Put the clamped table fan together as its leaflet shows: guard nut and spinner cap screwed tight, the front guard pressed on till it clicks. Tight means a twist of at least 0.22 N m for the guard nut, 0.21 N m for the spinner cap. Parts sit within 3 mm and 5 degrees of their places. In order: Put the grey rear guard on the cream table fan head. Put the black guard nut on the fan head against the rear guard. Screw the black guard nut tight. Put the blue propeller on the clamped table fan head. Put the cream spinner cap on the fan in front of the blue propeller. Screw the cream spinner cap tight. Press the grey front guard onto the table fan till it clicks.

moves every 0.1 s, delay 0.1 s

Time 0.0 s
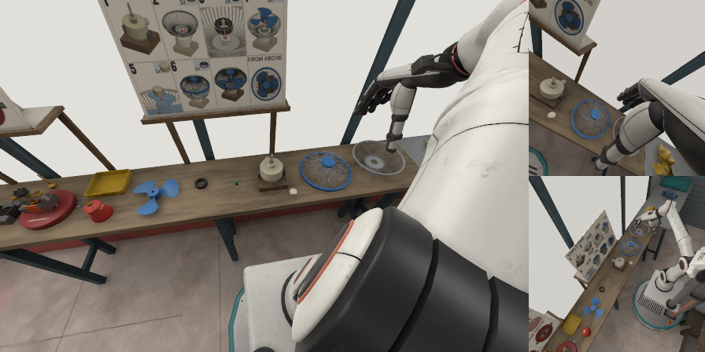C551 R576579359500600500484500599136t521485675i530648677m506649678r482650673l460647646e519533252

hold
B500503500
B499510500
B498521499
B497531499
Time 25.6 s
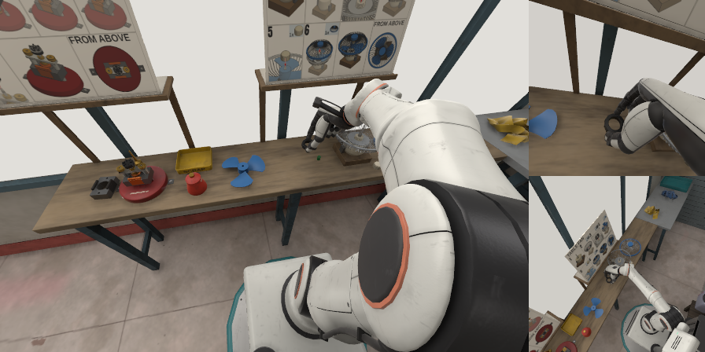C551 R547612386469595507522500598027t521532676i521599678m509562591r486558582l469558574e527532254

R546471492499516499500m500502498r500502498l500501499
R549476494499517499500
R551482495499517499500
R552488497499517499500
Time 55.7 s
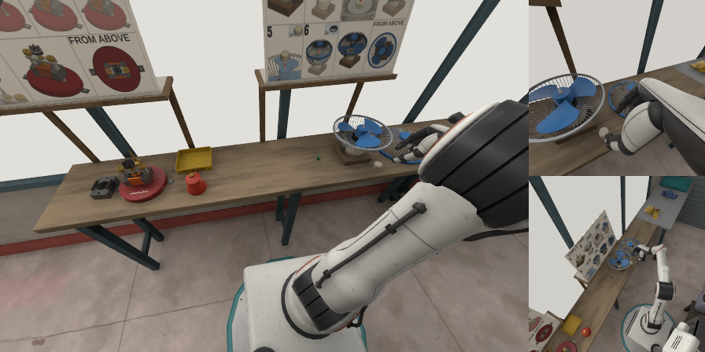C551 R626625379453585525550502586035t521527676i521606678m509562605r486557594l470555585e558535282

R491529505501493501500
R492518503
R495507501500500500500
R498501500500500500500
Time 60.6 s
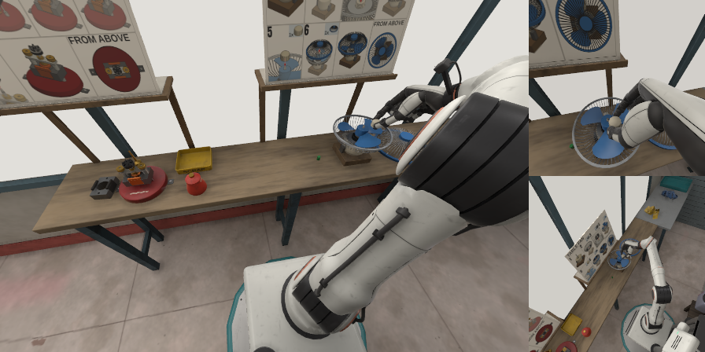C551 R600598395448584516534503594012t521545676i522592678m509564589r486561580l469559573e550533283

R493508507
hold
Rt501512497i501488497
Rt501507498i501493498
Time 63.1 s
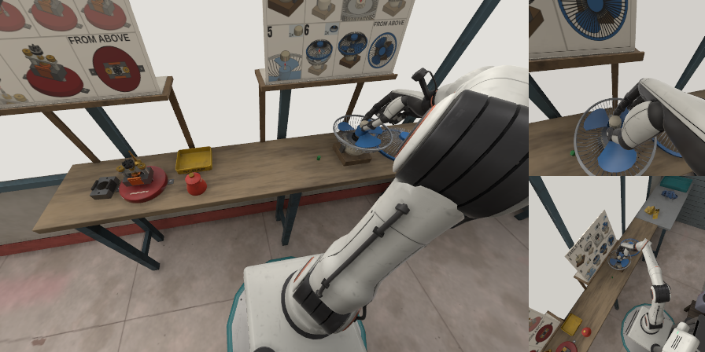C551 R596605400448584517534502594018t522541676i522597678m509563591r485560580l469559573e550534285

Ri500499500m499500509r500498509l501498507
R500499500500501498500m499500507l501498506
R499498501498507494500r500499506l501501504
R496498502497512491500m500500503r500500503l501500502
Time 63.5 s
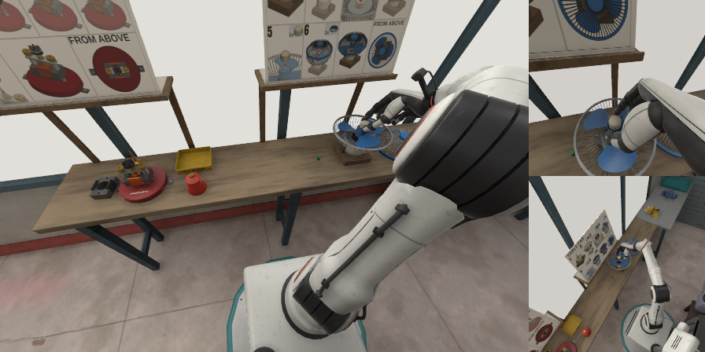C551 R596605400449584517534501594026t521534676i522600678m509562602r486558590l469556581e550534285

R492497502497513489500r500500502l501500502
R489498499498512489500
R487498489499507493500r500500501l501499502
R489499483
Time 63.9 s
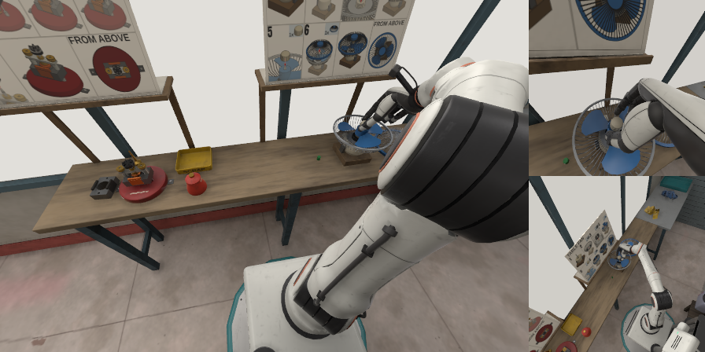C551 R594605401465591521551500586026t521534676i522600678m509561605r486557593l470556583e541531277

R501499489
R511500495
R512500493i500490498
R507500487i500489498
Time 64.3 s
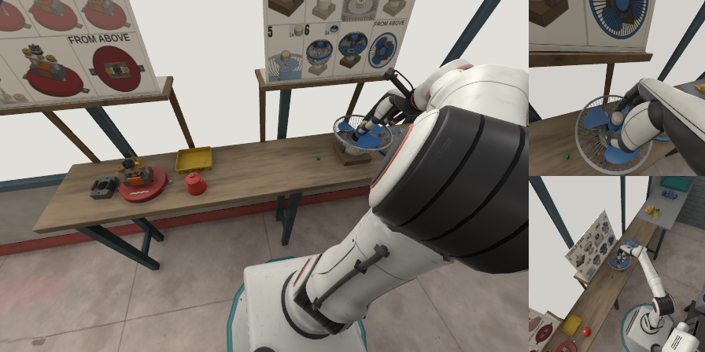C551 R594604397467592522552498585029t521534676i522607679m509562605r486557594l470555585e538531273

R502499480i500488497
R503499482i500485497
R509499504i502483497
R516499528i502487498
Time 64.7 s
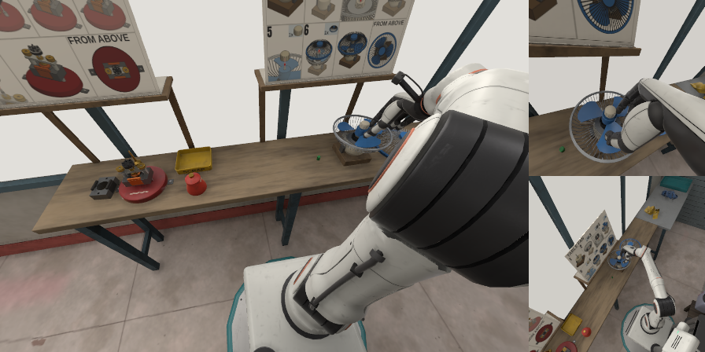C551 R597605391467592522553498585027t521534676i520603678m509561605r486557594l470555585e536530271

R522501538i501494500
R518500532i500503501
R500499514i499507502
R484498500i499507502
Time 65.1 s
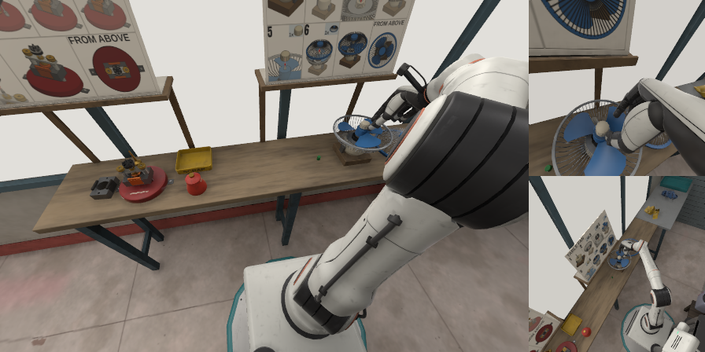C551 R604605404467592520552500586025t520531677i522592677m509562605r486557594l470555585e546533283

R481499497t505503500
R484500501t509502501i500502500
R488501509501501500500t510504501
R488501507t510507500
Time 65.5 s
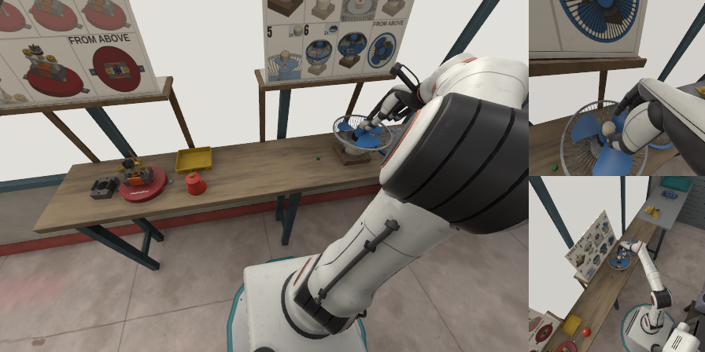C550 R599604404467592521552499586030t516529677i522599678m509562605r486557594l470555585e543532280

R481501486t508512499
R480500469t504511498
R495498477t498502499
R509500491t496498500
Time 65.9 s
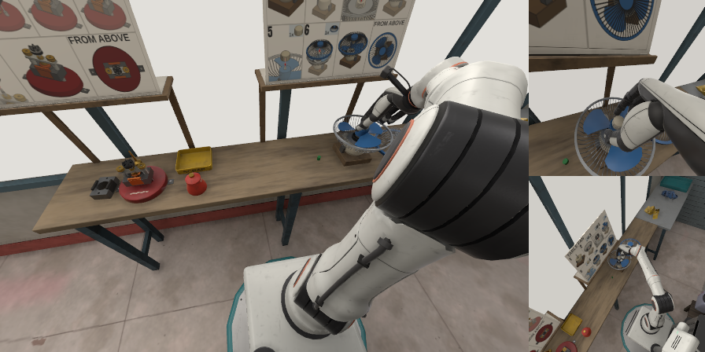C551 R592605399468592522552498585024t526536676i522602678m509562605r486557594l470555585e538531273

R512501493t495496501i499491499
R507500487i499490499
R503499480i500489498
R503500482i501486498
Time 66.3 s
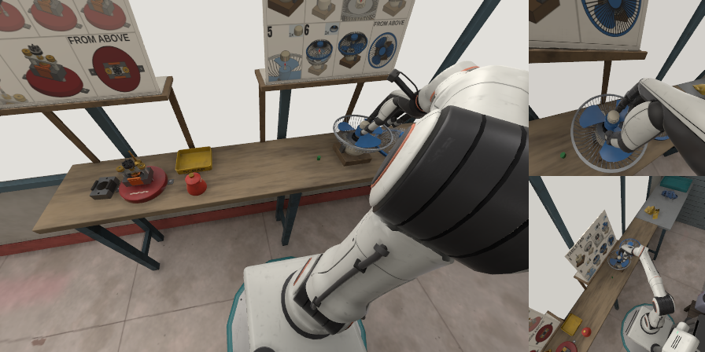C551 R596605395468592522552498585030t521533677i521608679m509562605r486557594l470555585e537531272

R509500505i502484498
R516499529i501488498
R522500538
R518500532i500502501
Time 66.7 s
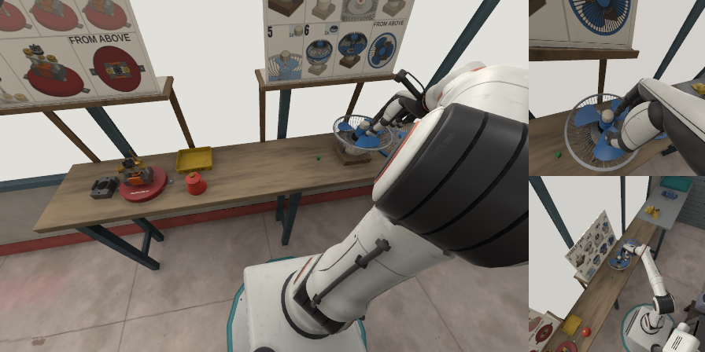C551 R600604397467592522552498585023t521533677i522594677m509561605r486557594l470555585e540531276

R500500514i499506502
R485499500t502503499i500506501
R481499497t506504499
R484500501t509503500i500502500
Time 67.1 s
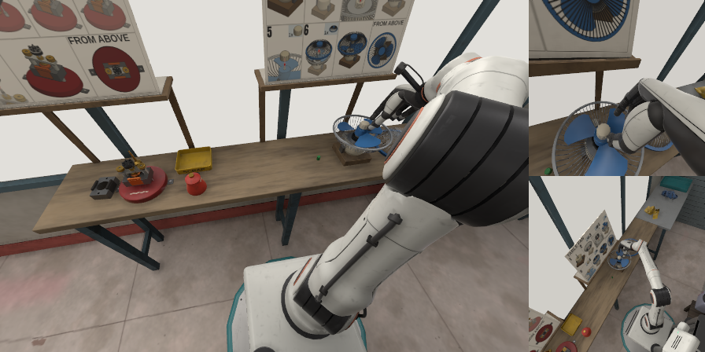C551 R602604404467592521552499586027t515532676i521598678m509562605r486557594l470555585e545532282

R488500509t510505500
R488500507t510508500
R481500486t508512499
R480500469t505512499
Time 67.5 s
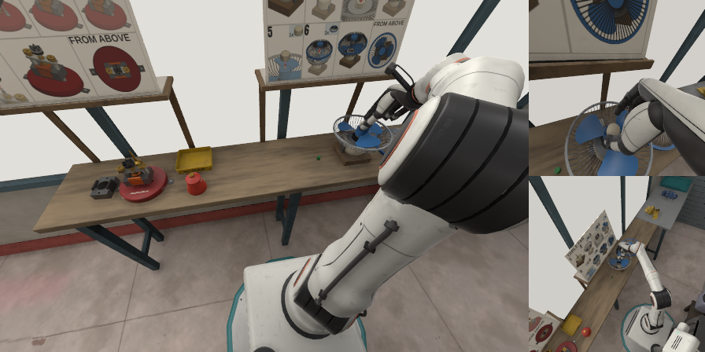C551 R596605404467592521552499585029t524530677i522600678m509562605r486557594l470555585e540531277

R495499477t499502500
R509500491t496498500
R512501493t495496500i499491498
R508500487i499490498
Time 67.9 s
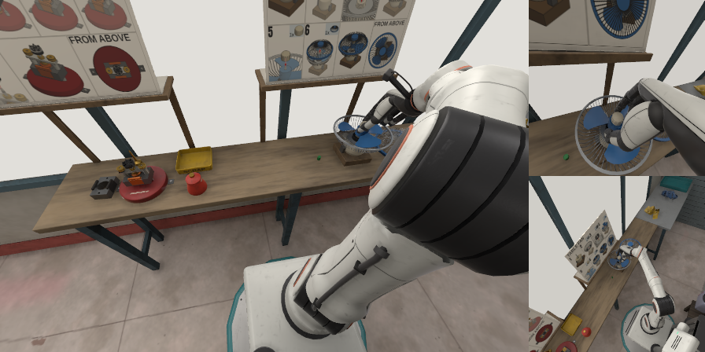C551 R594605397468592522552497585027t523536676i522607679m509562605r486557594l470555585e538531273

R503500480i500489498
R503500482i501486498
R509500505i502485498
R516499529i502488499
